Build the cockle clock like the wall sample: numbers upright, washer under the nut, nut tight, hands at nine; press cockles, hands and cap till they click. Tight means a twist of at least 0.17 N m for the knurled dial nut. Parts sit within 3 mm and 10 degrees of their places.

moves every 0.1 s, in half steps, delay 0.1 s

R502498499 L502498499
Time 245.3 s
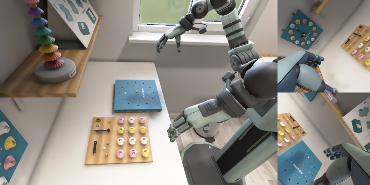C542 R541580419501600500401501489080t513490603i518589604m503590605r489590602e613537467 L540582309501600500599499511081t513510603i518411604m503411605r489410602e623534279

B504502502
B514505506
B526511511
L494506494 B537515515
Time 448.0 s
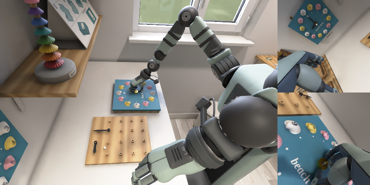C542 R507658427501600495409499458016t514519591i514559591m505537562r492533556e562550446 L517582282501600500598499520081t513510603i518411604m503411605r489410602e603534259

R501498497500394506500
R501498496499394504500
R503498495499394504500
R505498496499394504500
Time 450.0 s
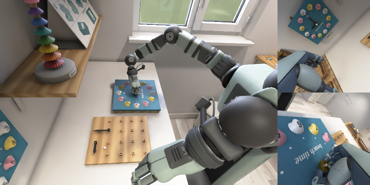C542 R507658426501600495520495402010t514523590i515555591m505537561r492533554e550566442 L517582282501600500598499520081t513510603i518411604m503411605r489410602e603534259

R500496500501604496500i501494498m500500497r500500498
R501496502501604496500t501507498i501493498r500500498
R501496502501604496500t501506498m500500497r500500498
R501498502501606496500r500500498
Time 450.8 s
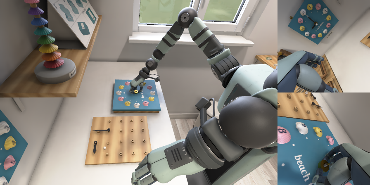C542 R507658426502600494403500475009t514524590i515554591m505537554r492534549e562547441 L517582282501600500598499520081t513510603i518411604m503411605r489410602e603534259

R503498503501594496500
R503498501501590496500r500501499
R504498501501590496500t500505498i500495498
R504498501501594496500t500503498i499497499
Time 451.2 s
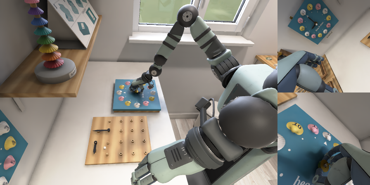C542 R507658426502600495409503541010t514524590i516554591m505538553r492535548e555543422 L517582282501600500598499520081t513510603i518411604m503411605r489410602e603534259

R504498501501598496500t500504498i500495499r499501499
R504498501501602496500t501505498i501494498
R506498500501606496500t500506497i501492497
R506498498500608494500t500508497
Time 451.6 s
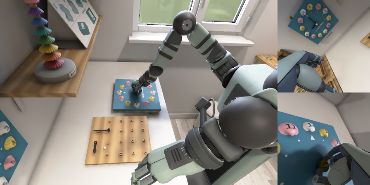C542 R507657426501600495458505590010t515523591i515555591m505538553r491536547e548548407 L517582281501600500598499520081t513510603i518411604m503411605r489410602e603534259

R505498496500608494500t500509496i501491496
R505498496500606494500t501508496
R503500497500606494500
R503500495498606494500t500509496
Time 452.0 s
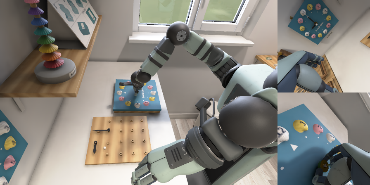C542 R508657426501600495534504594010t515524590i515554591m505538552r491536546e542558404 L517582282501600500598499520081t513510603i518411604m503411605r489410602e603534259

R501498496499604496500
R501500497501604496500
R501500497501592496500
R499500498499554496500
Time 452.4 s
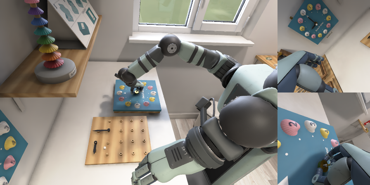C542 R508657426501600496590501544010t515524590i515554591m505539552r491536546e537572405 L517582282501600500598499520081t513510603i518411604m503411605r489410602e603534259

R500500500497518499500
hold
hold
hold
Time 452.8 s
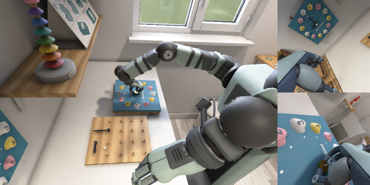C542 R508657425501600495595501530010t515523590i515554591m505539552r491536546e537574405 L518582281501600500598499520081t513510603i518411604m503411605r489410602e603534259

R504500499500492500500t499508497
R504500499500482500500t500504499i501496499
R504498499498470501500t499500500i500500501m500500501
R504498501499454503500t500499500i500501500
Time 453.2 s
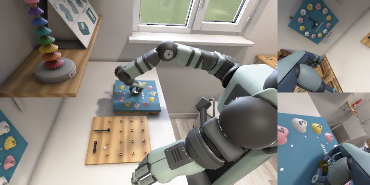C542 R507657425501600495592501538011t516523591i515554591m505538552r491536546e537571404 L517582282501600500598499520081t513510603i518411604m503411605r489410602e603534259

R505500503499430504500
R505500503499408504500t499499499i500501499
R503498503499396504500t498498499i499502499
R503498501500394506500t497497500i499503500
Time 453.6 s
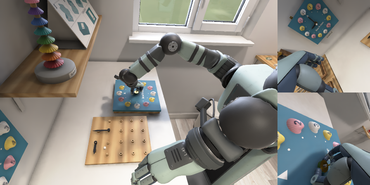C542 R508658425501600495559503581013t517521591i515556591m505539552r491536546e541560405 L517582281501600500598499520081t513510603i518411604m503411605r489410602e603534259

R501498504500394506500t498497500
R501498504500396506500r500500501
R501500502500396506500t500501500i500501500m500499503r500499504
R501500502500394506500t500501500m500499504
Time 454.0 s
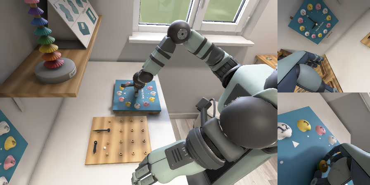C542 R508657426501600495485505599018t514518591i514558591m505539553r491536547e547549407 L517582281501600500598499520081t513510603i518411604m503411605r489410602e603534259

R501498502498394507500m500500505r500499504
R499498503498396507500m500500505r501499504
R499498503500402506500m500499504r501499504
R501498502499408504500m500499503e532494584
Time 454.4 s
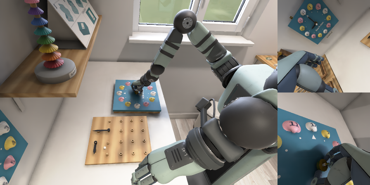C542 R508658426501600494421504561016t514519591i514559591m505538559r491534553e554543421 L517582281501600500598499520081t513510603i518411604m503411605r489410602e603534259

R500498500499410504500m500499502r500500502
R499498498500410506500m500500502
R499498498500406506500
R500498500500400506500
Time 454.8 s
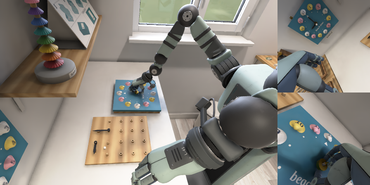C542 R508658426501600495400501500016t514519591i514559591m505537562r492534555e561546439 L517582282501600500598499520081t513510603i518411604m503411605r489410602e603534259

R499498498500394506500
R499498498500392506500
R499498498499394504500
R501498497499394504500
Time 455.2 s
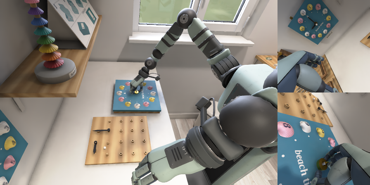C542 R507658426501600495428497431016t514519591i514559591m505537562r492534555e559553445 L517582282501600500598499520081t513510603i518411604m503411605r489410602e603534259

R503498495497394505500
R505498496497394505500
R505498496499396504500
R505498496500396506500
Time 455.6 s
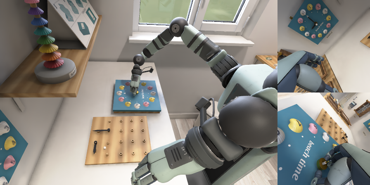C542 R507657425501600495497495400016t514519591i514559591m505537562r492534555e551565442 L517582282501600500598499520081t513510603i518411604m503411605r489410602e603534259

R506498498499412504500
R504498499501450502500
hold
hold
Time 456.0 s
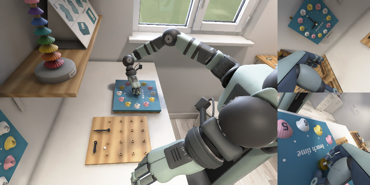C542 R507658425501600495547495412016t514519591i514559591m505537562r492534555e547571439 L517582282501600500598499520081t513510603i518411604m503411605r489410602e603534259

hold
hold
R503500497500506500500t500501500
R505500496500512500500t500505500i500496501
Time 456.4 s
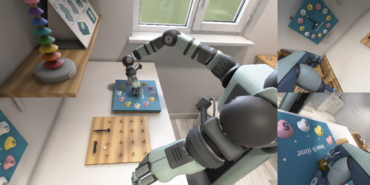C542 R507657425501600495546495411016t514519591i514559591m505537562r492534555e547571439 L517582282501600500598499520081t513510603i518411604m503411605r489410602e603534259

R506498498500514500500
R504496499500516500500t500504500i500495500
R504498499499524498500i500499500
R504498499501538497500t500501499i501496498m500500499
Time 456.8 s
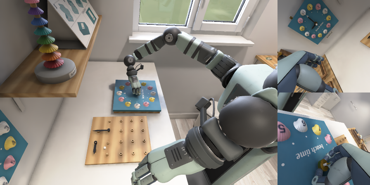C542 R508658425501600495536495407011t514523591i514556592m505537562r492534555e548569440 L517582282501600500598499520081t513510603i518411604m503411605r489410602e603534259

R502498499501564496500t501505497i502493496m500500497r500500498
R502498499501590496500t501508496i502490495
R503496501501604496500m500500497r500500498e543444524
R503496501501604496500t502509497i501491497m500500497r500500498
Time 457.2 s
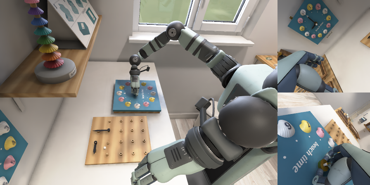C542 R508658425501600495483495402009t514524590i515554591m505537560r492534553e555559444 L517582282501600500598499520081t513510603i518411604m503411605r489410602e603534259

R503496501501604496500r500500498
R503496501503604495500m500500497r500500498
R503496501503606495500i501490496r500500498
R503498501503606495500
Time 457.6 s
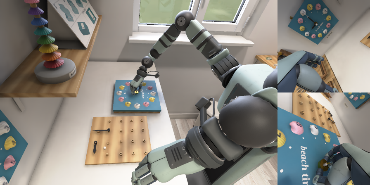C542 R508658425502600495420498441009t514524590i515555592m505537556r492534551e561550444 L517582282501600500598499520081t513510603i518411604m503411605r489410602e603534259

R503498501501602496500m500500498r500500498
R503498503501596496500
R505498503503592495500m500500498r500501498
R504498501503590495500
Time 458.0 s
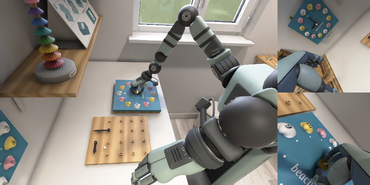C542 R508658425502600494400502510009t515524591i515554592m505537554r492534549e558543432 L517582282501600500598499520081t513510603i518411604m503411605r489410602e603534259

R504498499503590495500
R504498499501594496500
R504498499501598496500m500501499r500501499
R502498499501602496500
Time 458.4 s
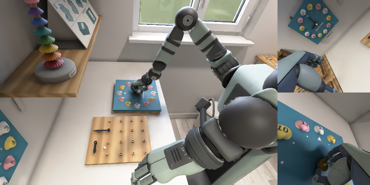C542 R508658425501600494434505575009t515524591i515554592m505537553r492535548e551544411 L517582282501600500598499520081t513510603i518411604m503411605r489410602e603534259

R504498499503604495500
R504498499501606496500
R504498499501606496500
R504498499500608494500
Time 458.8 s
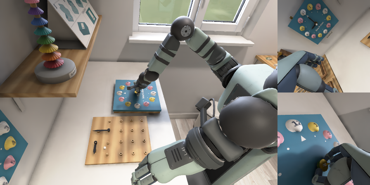C542 R508658425501600495496505600010t515523591i515554591m505538552r492536547e546552403 L517582282501600500598499520081t513510603i518411604m503411605r489410602e603534259

R503498497500606494500
R503498497498606494500
R503498497499604496500
R503498497500606494500
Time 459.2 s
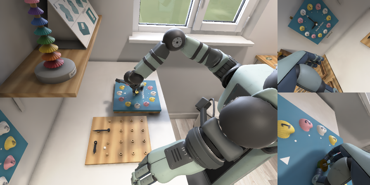C542 R508658425501600495574503567010t515523591i515553591m505538552r492536547e540564404 L517582282501600500598499520081t513510603i518411604m503411605r489410602e603534259

R503498497500594494500
R501498497499552498500
R503496497498516501500
R503496497
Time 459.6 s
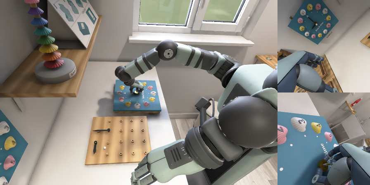C542 R508658425501600495595500530010t515523591i515553591m505538552r492536547e537572406 L517582282501600500598499520081t513510603i518411604m503411605r489410602e603534259

Rt500510495i501492496
Rt500507497i501494498
R502496499500490500500t500501500i500498500
R502494499501480502500t500499500i500499500
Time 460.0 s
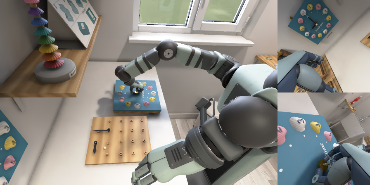C542 R508658425501600495595501530010t515523591i515554592m505538552r492536547e537572405 L517582282501600500598499520081t513510603i518411604m503411605r489410602e603534259

R504496499501466502500t500499500i500500499
R504498499499450503500t500499500i500500499
R503498501499424504500t499499500i500501499
R503498503500404506500t499496500i500503499
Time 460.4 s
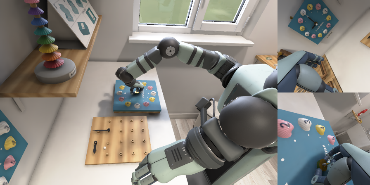C542 R508657425501600494582502557013t516522591i514556592m505538552r492536547e539565404 L517582281501600500598499520081t513510603i518411604m503411605r489410602e603534259

R503498501500394506500t499495499
R503498501500396506500t500497500
R501498504500396506500t500500499i500501500m500499504r500499504
R501498504500396506500t500502500m500498506r500498505
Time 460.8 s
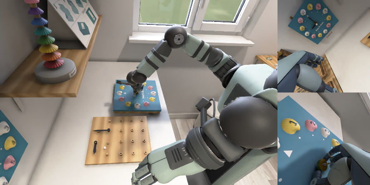C542 R508657425501600494519505598018t515517591i514559591m505538552r492536547e545552404 L517582281501600500598499520081t513510603i518411604m503411605r489410602e603534259

R501498502500396506500m500499506r500498506
R501498502500394506500t499501500m500500505r500499504
R501498502500394506500m500500504r500500503
R499498503498398507500m500500503r500500502
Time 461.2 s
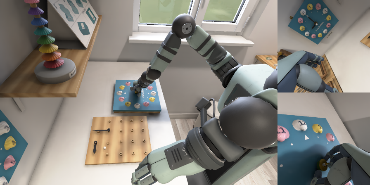C542 R508657425502600495438505578016t514519591i514559591m505536560r492534554e551544411 L517582281501600500598499520081t513510603i518411604m503411605r489410602e603534259

R499500503498404507500e528488583
R499500503500408506500
R500498500499410504500
R500496500499412504500
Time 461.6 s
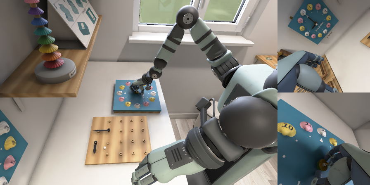C542 R508657426501600495404503529016t514519590i514559591m505536562r492534555e558543430 L517582282501600500598499520081t513510603i518411604m503411605r489410602e603534259

R500498500500408506500
R499498498500400506500
R499498496500396506500
R501498496500394506500
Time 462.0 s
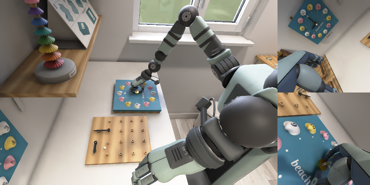C542 R508657426501600495408499462016t514519590i514559591m505536562r492534555e561549443 L517582282501600500598499520081t513510603i518411604m503411605r489410602e603534259

R501498497498394507500
R501498497499394504500
R503498497499394504500
R505498496499394504500
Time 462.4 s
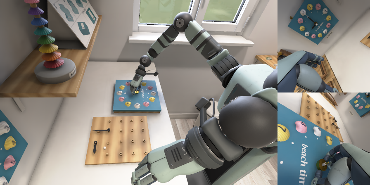C542 R507657425501600495461496408016t514519590i514559591m505536562r492534555e555558444 L517582282501600500598499520081t513510603i518411604m503411605r489410602e603534259

R505498496499394504500
R503498497499394504500
R504498499499416504500
R504498499501456502500
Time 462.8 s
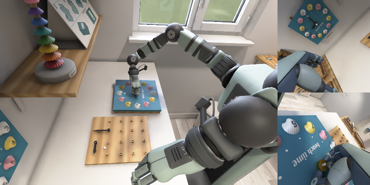C542 R507657425501600495536495407016t514519590i514559591m505536562r492534555e547570439 L517582282501600500598499520081t513510603i518411604m503411605r489410602e603534259

R504498499
R504498499500500500500
hold
R504498499500504500500t500503500i500497500
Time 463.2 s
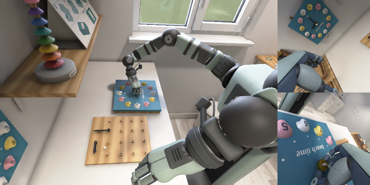C542 R508657425501600495546495412016t514519590i514559591m505536562r492534555e547571439 L518582282501600500598499520081t513510603i518411604m503411605r489410602e603534259

R504500501500508500500t500505500i500496500
R504500501500512500500i500496500
R504498501500514500500t501503500i501496501
R504498499500520500500t500499500i500499500
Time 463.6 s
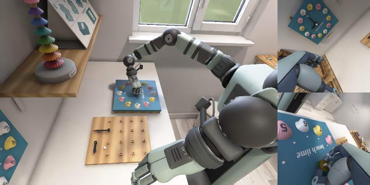C542 R508658425501600495541495409011t514523591i514556591m505536562r492534555e548570440 L517582282501600500598499520081t513510603i518411604m503411605r489410602e603534259

R504498499501528497500t501503498i501495498m500500499r500500499
R502498499501548497500t501507497i501492496m500500497r500500497
R502498499501576496500t501508497i501492496
R503498501501596496500t501510497i501490496m500500497
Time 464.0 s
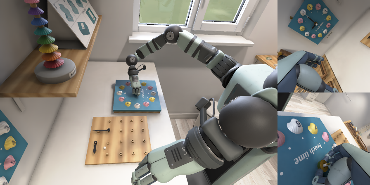C542 R508658425501600495513495401010t514523590i515555591m505536560r492534553e551564442 L517582282501600500598499520081t513510603i518411604m503411605r489410602e603534259

R503498501501604496500m500500497r500500498
R503498501501606496500i502490496r500500498e543448516
R503498501501604496500m500500497r500500498
R503498503500606494500r500500498
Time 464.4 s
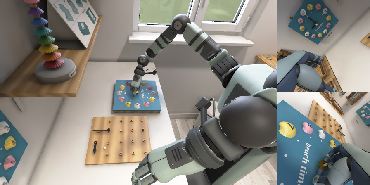C542 R508658425501600494441496419009t514524591i515555592m505536557r492534551e560553445 L517582282501600500598499520081t513510603i518411604m503411605r489410602e603534259

R503498503502606493500
R505500503503604495500m500500498r500501498
R505500503503598495500
R503498503501594496500
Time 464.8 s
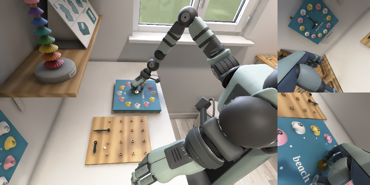C542 R508658425501600495402500482008t514525591i515555592m505537554r492534549e561545438 L517582281501600500598499520081t513510603i518411604m503411605r489410602e603534259

R503498503501592496500i501489495m500501499r500501499
R504498501503590495500
R504498499503590495500
R504498499501594496500
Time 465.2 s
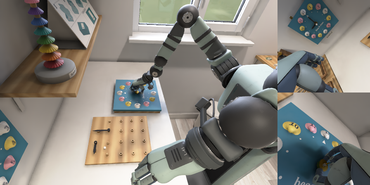C542 R508657426501600495412504547009t514524591i515554591m505537553r492536548e554543417 L517582282501600500598499520081t513510603i518411604m503411605r489410602e603534259

R504498501501600496500
R504498501501604496500
R504498499501606496500t502510495i502490496r500501499
R504498499501606496500
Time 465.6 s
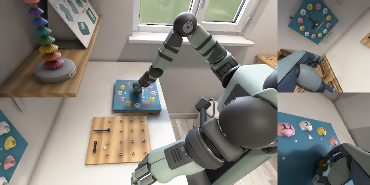C542 R508658426501600495466505594009t514524591i515554591m505537553r492536547e548548404 L517582281501600500598499520081t513510603i518411604m503411605r489410602e603534259

R504498499501606496500
R503498497500606494500
R503498497498606494500
R503498497498606494500
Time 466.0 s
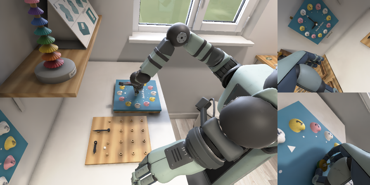C542 R508658426501600495541504591009t515524591i515554591m505537553r492537547e542558403 L517582282501600500598499520081t513510603i518411604m503411605r489410602e603534259

R503498497500606494500
R503498497500604494500
R503498495499578496500
R503498497499538498500
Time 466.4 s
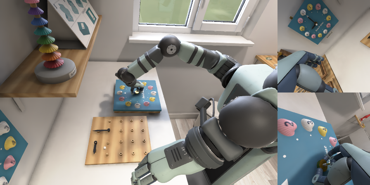C542 R508658426501600495593501538009t515524591i515554591m505537553r492537547e538571406 L517582282501600500598499520081t513510603i518411604m503411605r489410602e603534259

R503498497500508500500
hold
Rt500509496i501491496
R503496497498494501500t500505498i501495498
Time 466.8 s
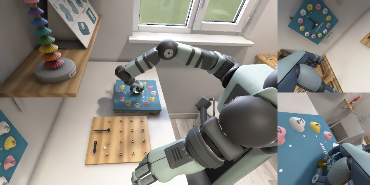C542 R508658425501600495596500529009t515524591i515554591m505537553r492537547e537572406 L517582282501600500598499520081t513510603i518411604m503411605r489410602e603534259

R504496499499486503500t499500500i500499500
R504496499501472502500t500499500i500501500
R504496499501460502500
R504498499501438504500t499499500i500501500
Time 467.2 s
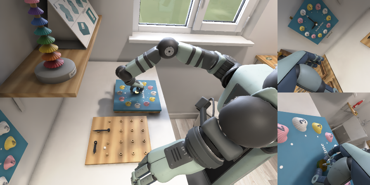C542 R508657425501600495591501542011t516522591i515556592m505537553r492537547e538569405 L517582282501600500598499520081t513510603i518411604m503411605r489410602e603534259

R504498501499414504500t499498499
R503498503500400506500t499496500i500503499
R501498504500396506500t499496499
R501498502500394506500t500499500m500500501r500500501
